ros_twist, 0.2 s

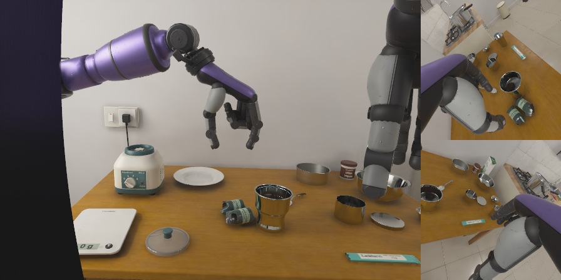R 612 -160 314, 0 0 -100, 100 0 0, 168, tips 26 -19 216, 37 182 218, 7 183 219, -22 184 213, -49 181 180. L 728 268 251, 2 -1 -100, -72 69 -2, 51, tips 26 -28 218, 26 -135 220, 11 -76 129, -17 -71 115, -37 -68 105. Camera 138 -232 439, 68 69 -23, 72 -70 3

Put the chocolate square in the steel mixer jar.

right_twist: {linear: {x: 0.000, y: 0.000, z: 0.000}, angular: {x: 0.00, y: 0.00, z: 0.00}}
right_gripper: {position: 0.168}
right_thumb: {thumb_x: 0.000, thumb_y: 0.000, thumb_z: 0.000}
right_index: {index_x: 0.000, index_y: 0.000, index_z: 0.000}
right_middle: {middle_x: 0.000, middle_y: 0.000, middle_z: 0.000}
right_ring: {ring_x: 0.000, ring_y: 0.000, ring_z: 0.000}
right_little: {little_x: 0.000, little_y: 0.000, little_z: 0.000}
left_twist: {linear: {x: -0.017, y: 0.047, z: 0.011}, angular: {x: 0.00, y: 0.00, z: 0.00}}
left_gripper: {position: 0.051}
left_thumb: {thumb_x: 0.000, thumb_y: 0.000, thumb_z: 0.000}
left_index: {index_x: 0.000, index_y: 0.000, index_z: 0.000}
left_middle: {middle_x: 0.000, middle_y: 0.000, middle_z: 0.000}
left_ring: {ring_x: 0.000, ring_y: 0.000, ring_z: 0.000}
left_little: {little_x: 0.000, little_y: 0.000, little_z: 0.000}
